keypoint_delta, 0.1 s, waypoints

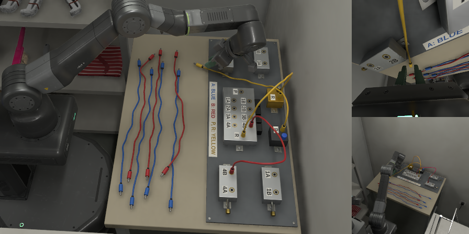R 122 1099 1003, -49 82 30, -52 0 -85, 20. Base. Camera 1948, 0 82 57, 100 0 0

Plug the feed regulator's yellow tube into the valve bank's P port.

R501502499501500500501500500 B500501500
